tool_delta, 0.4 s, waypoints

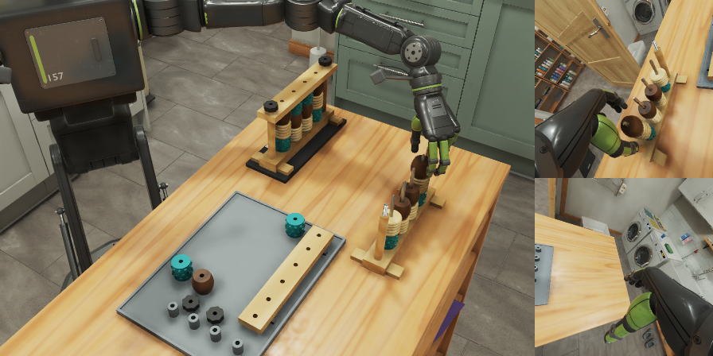R -439 597 609, 0 100 0, 34 0 -94, 96, tips 15 -12 123, 21 106 124, 4 106 125, -13 107 122, -28 104 102. L 315 789 951, 0 100 0, -29 0 96, 66, tips 15 -6 125, 24 -86 125, 7 -87 126, -10 -40 60, -22 -40 55. Base. Camera 938, -1 66 75, 100 2 0

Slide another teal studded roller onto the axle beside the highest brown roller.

R499500500500500500500 L534502458499501500501t500500500i500499500m500499500r500500504l501501505 B500500500
